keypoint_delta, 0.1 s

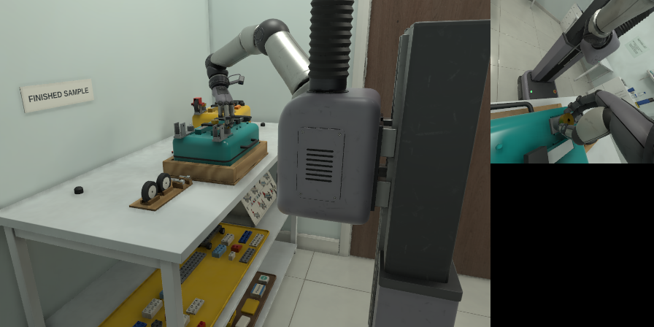R -59 227 1106, 0 100 0, 25 0 -97, 16, tips 13 26 104, 20 53 105, 5 56 105, -8 35 48. Base. Camera 1153, 0 31 95, 100 1 0

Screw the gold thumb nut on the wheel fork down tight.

R500500500513500485487500514t500520492i498491497m500489496r500500500 B500500500
